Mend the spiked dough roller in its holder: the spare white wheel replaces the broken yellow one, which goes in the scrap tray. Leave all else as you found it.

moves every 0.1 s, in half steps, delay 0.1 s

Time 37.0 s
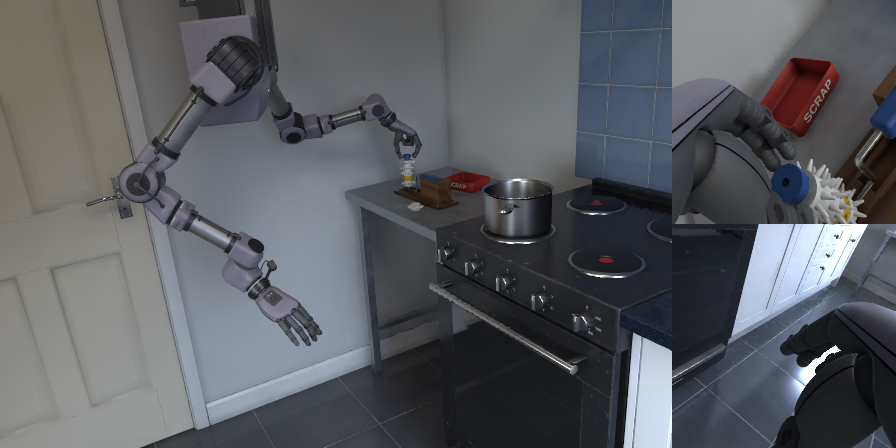C519 R456682564531595510567485427096t515488623i526605624m505606625r484606622l460602603e374575569 L553621763499600501401499511037t515479624i523427625m505428625r489460566l473462559e452577749

L500498500498612500500
L500498500496614500500
L500498500496614500500
L502496498496600500500
L502496496498582502500
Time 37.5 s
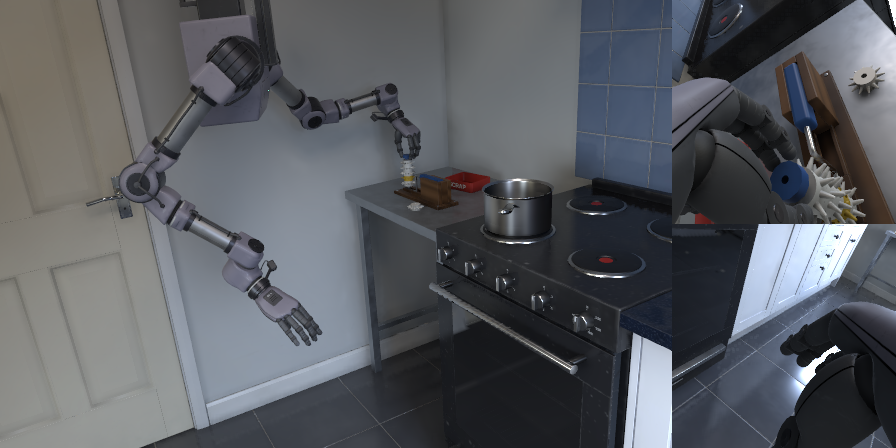C519 R456682564531595510567485427096t515488623i526605624m505606625r484606622l460602603e374575570 L553621764501600501456499590037t515479624i523427625m505428625r489460566l473462559e479566745

L498496496498564504500
L495496494498544504500
L499494494498520502500
L498498498
L498500500500500502500
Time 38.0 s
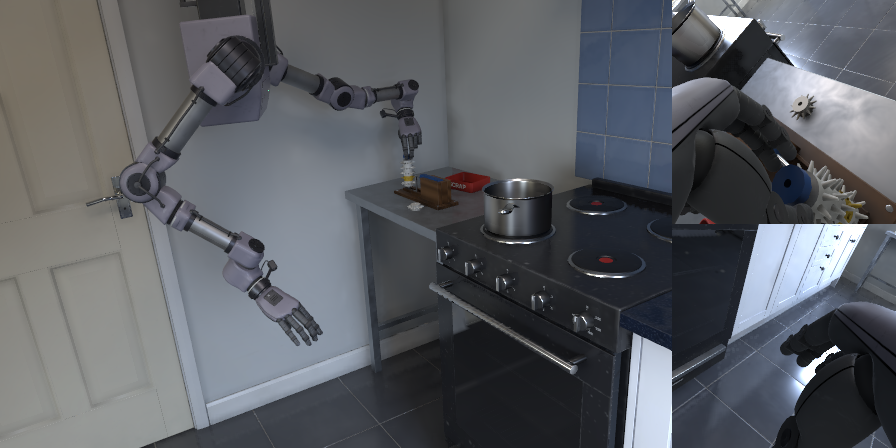C519 R456682564531595510567485427096t515488623i526605624m505606625r484606622l460602603e374575570 L553620763501600500494500600037t515479624i523427625m505428625r489460566l473462559e494555739

hold
hold
hold
L502500500500498500500t500496500i500503500m500504500
L502500500t500495500i500504500
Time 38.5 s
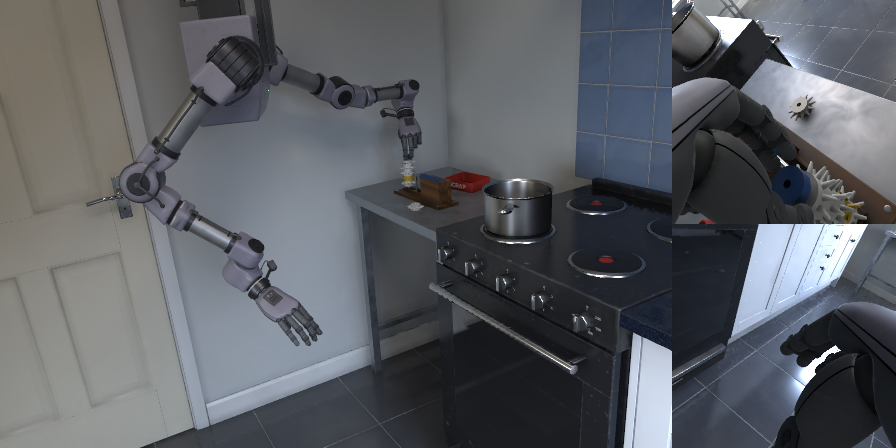C519 R456682564531595510567485427096t515488623i526605624m505606625r484606622l460602603e374575570 L553620763500600500494500600037t515479624i523427625m505428625r489460566l473462559e495554739

L500500500500500500500i500504500m500504500
Lt500501500i500504500m500504500
L500500498i500504500m500504500
Li500504500m500504500
Li500504500m500504500
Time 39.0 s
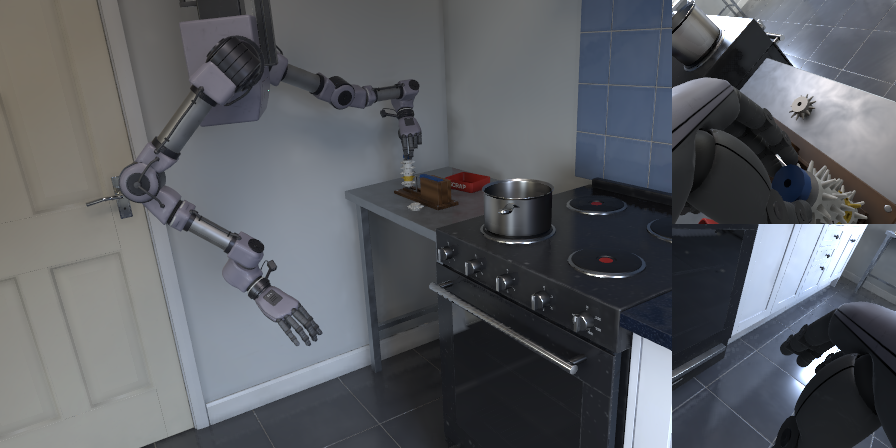C519 R456682564531595510567485427096t515488623i526605624m505606625r484606622l460602603e374575570 L553620763500600500494500600028t515477624i522434625m505435625r489460566l473462559e495555739

Li500504500m500504500
Li500504500m500505500
Lt500496500i500501500m500501500
L500500502500496500500t501488498i500503499m500503498r500500498l500500498
L500500504500478500500t502482496i500506498m500506497r500500497
L500502502500458500500t502482495i499507497m500507496r500500497l500500497
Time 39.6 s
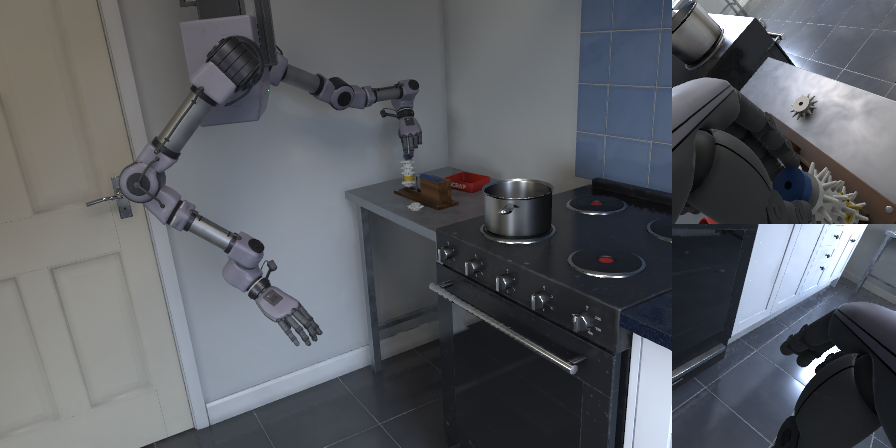C519 R456682564531595510567485427096t515488623i526605624m505606625r484606622l460602603e374575570 L554620763500600500488500599023t515475624i522437625m505438625r489460564l473462558e492558740

L498502500500444500500t502482495i499510497m500510496r500500497
L500500502500422500500t502483496r500500497l500500498
L502500502500400500500r500500497l500500498
L500500502500390498500r500499497l500500498
L500500500500384498500
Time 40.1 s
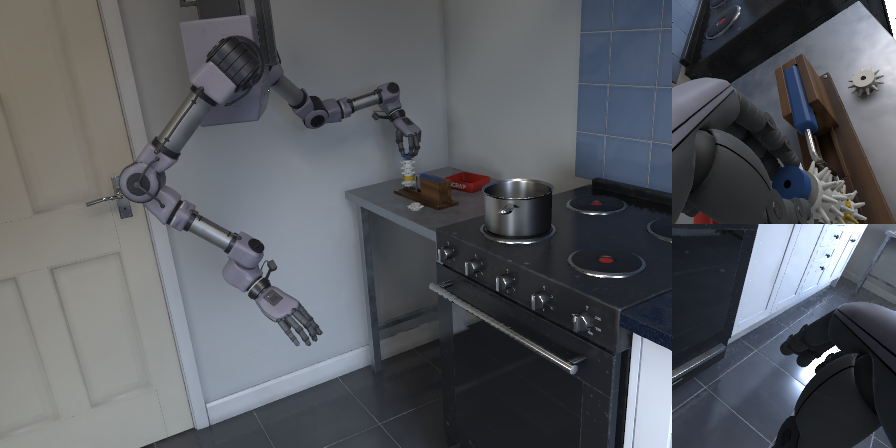C519 R456682564531595510567485427096t515488623i526605624m505606625r484606622l460602603e374575569 L554620763499600501425498566022t515475624i522438625m505438625r489460559l473462554e464572749

L500500500500384498500r500499497l500499498
L500500502500384496500
L500500502500384496500
L500500502502386498500i499509497r500499499l500499499
L502500502502386500500
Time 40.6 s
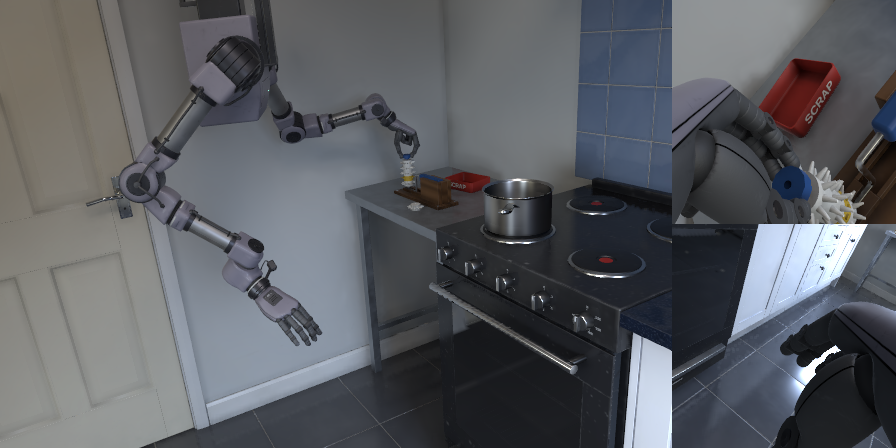C519 R456682564531595509567485427096t515488623i526605624m505606625r484606622l460602603e374575570 L554620764500600499404499471022t515475624i522438625m505439625r488458556l473461552e451584742

L500500502502384500500
L498500502502384500500r500499500l500499499
L498500502502386500500
L498500502502384502500
L498500500502384502500
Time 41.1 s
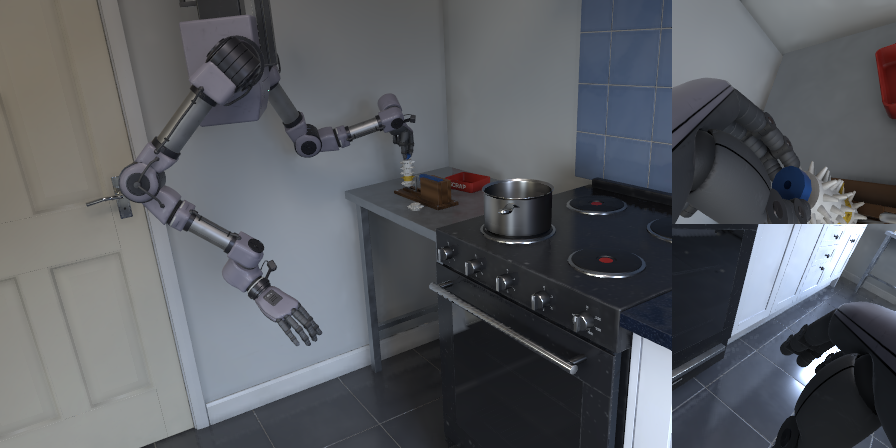C519 R456682564531595509567485427096t515488623i526605624m505606625r484606622l460602603e374575570 L553620764501600499475499403022t515475624i522438625m505439625r488457556l472460551e469589720

L498500498502384502500
L498500498500384502500
L498500496500386502500
L498500496500390502500
L498500496500402502500
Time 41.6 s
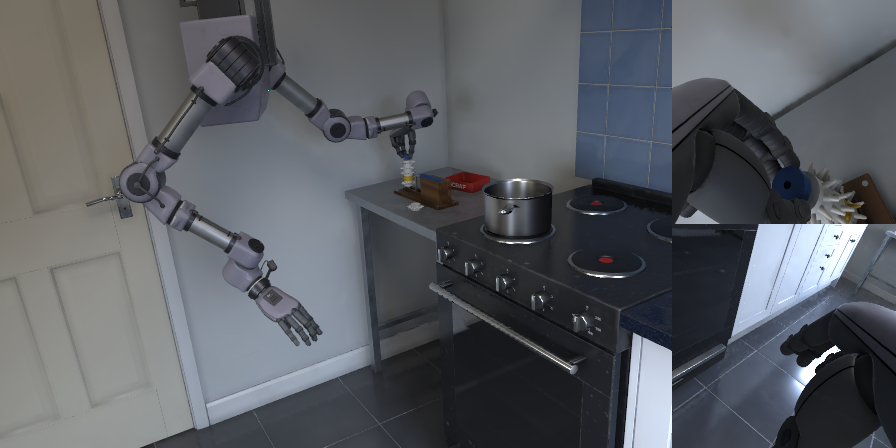C519 R456682564531595510567485427096t515488623i526605624m505606625r484606622l460602603e374575570 L553620764501600500569499428022t515475624i522438625m505439625r488457556l472460551e495573714

L500500496500420502500
L498500496500440502500
L498500496500466502500
hold
hold
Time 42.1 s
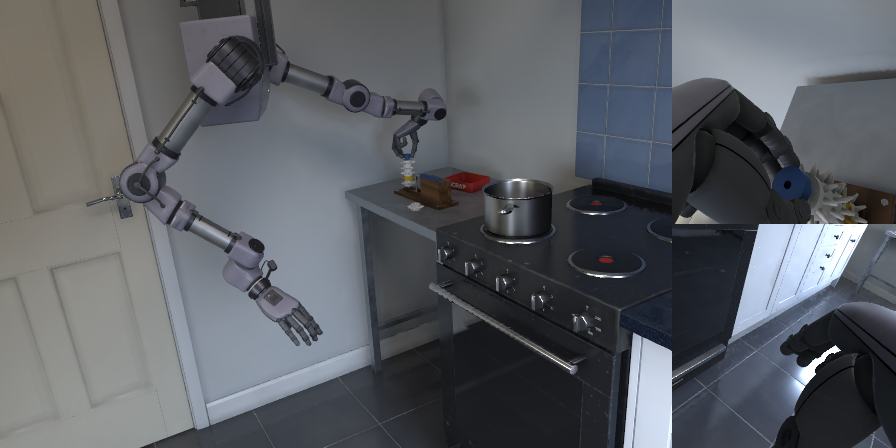C519 R456682564531595510567485427096t515488623i526605624m505606625r484606622l460602603e374575570 L552620764500600501594500465022t515475624i522438625m505439625r488457556l472460551e507555715

L500500500
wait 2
Lt501489497i500505498m500505498
Lt500498500i500501500m500501500
L500500500500502500500t500501500i500499500m500499500
L500500500500506500500
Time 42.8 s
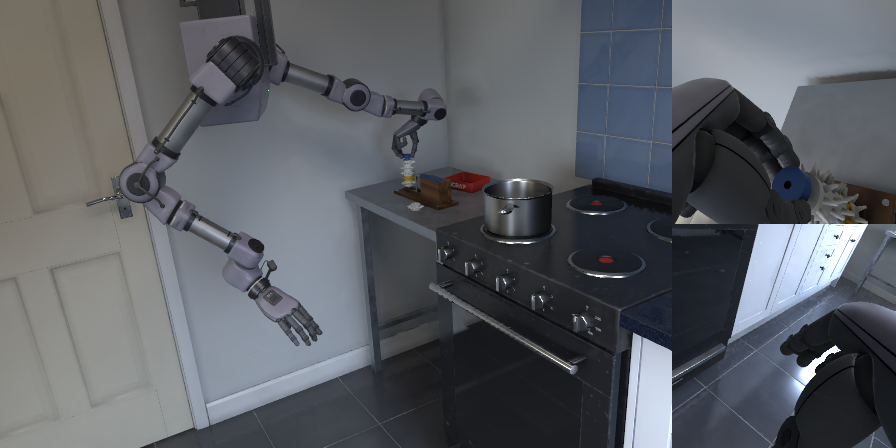C519 R456682564531595510567485427096t515488623i526605624m505606625r484606622l460602603e374575570 L553620764500600500593500464025t514477625i522437625m505437626r488457556l472460551e507555715

L500500500500530500500t500501500i500499500m500499500
L500500500500554500500i500499500
L500502500500576500500t500504500i500496500m500496500
L502502502500594500500t500506500i501492500m500491500r500502504l500501503
L502502502500608500500t500504500r500501505l501502505
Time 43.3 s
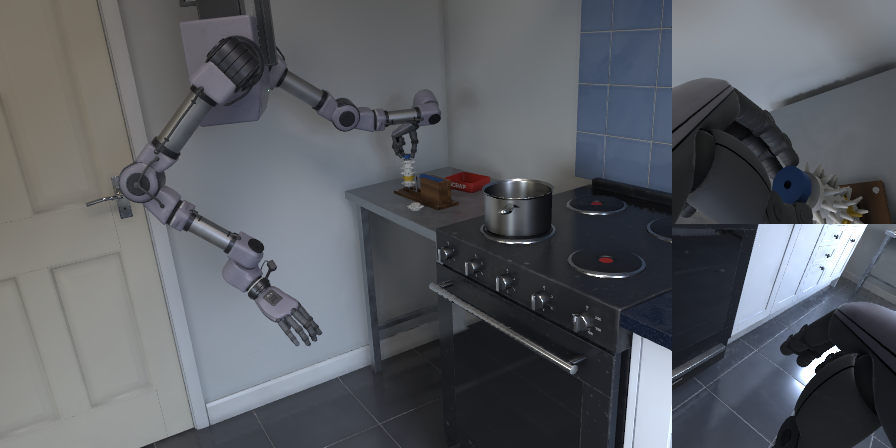C519 R456682564531595509567485427096t515488623i526605624m505606625r484606622l460602603e374575570 L553620764500600500563500423034t515481625i522432625m505432625r488458557l472460552e493575714

L500502500500614500500t501500500r500501505l501502506
L500500500500614500500t500498500i500498500r500501505
L502498502500612500500t500497500r500501504l500500503
L504500502500614500500r500501504l500500502
L504500500500612498500
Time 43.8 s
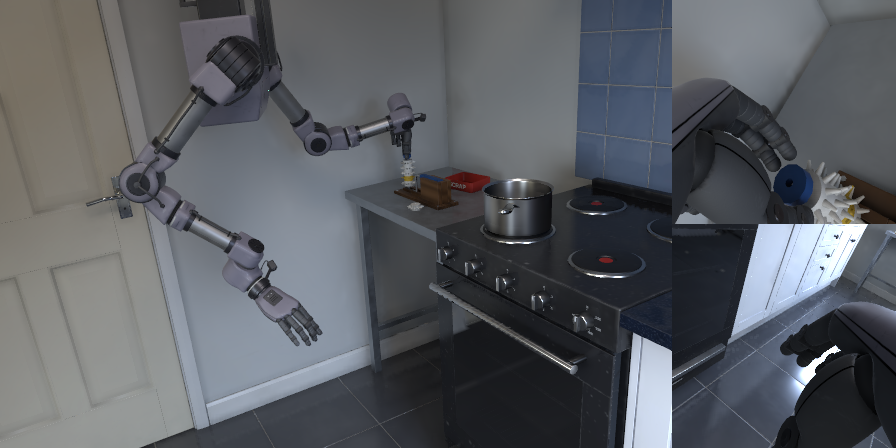C519 R456682564531595510567485427096t515488623i526605624m505606625r484606622l460602603e374575569 L553620764499600500467500406037t515480625i523427625m505428626r489459565l473462559e468590721

L502500498498612498500
L502500498498612498500
L502500500498612498500
L502498498498614498500
L502498500498612500500
